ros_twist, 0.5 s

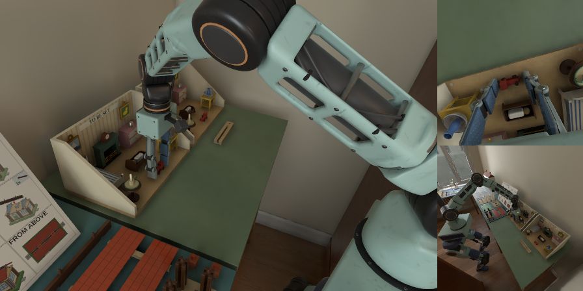R 597 57 37, 1 0 -100, -35 94 0, 52. Base. Camera 103 436 557, 50 -65 -58, -74 -66 10

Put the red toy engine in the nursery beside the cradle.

twist: {linear: {x: -0.037, y: -0.013, z: 0.089}, angular: {x: 0.02, y: -0.01, z: 0.00}}
gripper: {position: 0.052}
cmd_vel: {linear: {x: 0.000, y: 0.000}, angular: {z: 0.000}}
